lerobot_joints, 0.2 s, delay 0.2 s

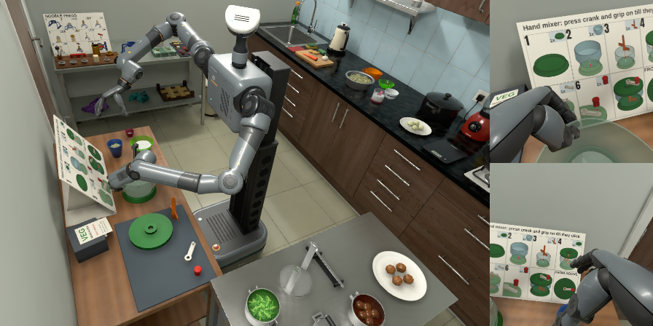R joints 49 105 -66 116 -100 23 -115, 529 -278 1053, 16 46 -87, 95 -32 1, 96, tips 17 -13 122, 29 106 123, 6 107 125, -18 107 121. L joints 33 35 -39 87 -140 51 -124, 596 10 900, -3 -47 -88, -100 -7 7, 0, tips 17 -37 122, 24 -48 124, 6 -49 124, -12 -46 121. Torso joints 732. Base. Camera 697 1022 1892, -45 -60 -66, -86 50 12
{"right_j1.pos": 49.4, "right_j2.pos": 105.4, "right_j3.pos": -65.7, "right_j4.pos": 116.2, "right_j5.pos": -99.6, "right_j6.pos": 23.4, "right_j7.pos": -114.7, "right_grip.pos": 100, "right_thumb_x.pos": 16.9, "right_thumb_y.pos": -12.7, "right_thumb_z.pos": 121.9, "right_index_x.pos": 29.1, "right_index_y.pos": 106.0, "right_index_z.pos": 123.5, "right_middle_x.pos": 5.6, "right_middle_y.pos": 107.0, "right_middle_z.pos": 124.6, "right_ring_x.pos": -18.0, "right_ring_y.pos": 106.8, "right_ring_z.pos": 121.1, "left_j1.pos": 33.1, "left_j2.pos": 34.7, "left_j3.pos": -39.2, "left_j4.pos": 87.3, "left_j5.pos": -140.3, "left_j6.pos": 51.1, "left_j7.pos": -124.4, "left_grip.pos": 0, "left_thumb_x.pos": 16.7, "left_thumb_y.pos": -36.6, "left_thumb_z.pos": 122.2, "left_index_x.pos": 23.6, "left_index_y.pos": -48.4, "left_index_z.pos": 123.6, "left_middle_x.pos": 5.6, "left_middle_y.pos": -49.2, "left_middle_z.pos": 123.8, "left_ring_x.pos": -12.5, "left_ring_y.pos": -46.1, "left_ring_z.pos": 121.0, "t1.pos": 731.6, "forward.pos": 0.0, "left.pos": 0.0, "turn_left.pos": 0.0}

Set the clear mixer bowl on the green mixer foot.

{"right_j1.pos": 49.4, "right_j2.pos": 105.4, "right_j3.pos": -65.7, "right_j4.pos": 116.3, "right_j5.pos": -99.6, "right_j6.pos": 23.4, "right_j7.pos": -114.6, "right_grip.pos": 100, "right_thumb_x.pos": 16.8, "right_thumb_y.pos": -12.7, "right_thumb_z.pos": 121.9, "right_index_x.pos": 29.1, "right_index_y.pos": 105.9, "right_index_z.pos": 123.5, "right_middle_x.pos": 5.6, "right_middle_y.pos": 107.0, "right_middle_z.pos": 124.6, "right_ring_x.pos": -18.0, "right_ring_y.pos": 106.8, "right_ring_z.pos": 121.1, "left_j1.pos": 32.9, "left_j2.pos": 34.4, "left_j3.pos": -39.6, "left_j4.pos": 86.4, "left_j5.pos": -140.3, "left_j6.pos": 50.3, "left_j7.pos": -124.7, "left_grip.pos": 0, "left_thumb_x.pos": 26.0, "left_thumb_y.pos": -80.7, "left_thumb_z.pos": 93.2, "left_index_x.pos": 21.6, "left_index_y.pos": -20.5, "left_index_z.pos": 105.6, "left_middle_x.pos": 5.6, "left_middle_y.pos": -33.5, "left_middle_z.pos": 114.0, "left_ring_x.pos": -12.5, "left_ring_y.pos": -42.9, "left_ring_z.pos": 119.5, "t1.pos": 731.7, "forward.pos": 0.0, "left.pos": 0.0, "turn_left.pos": 0.0}
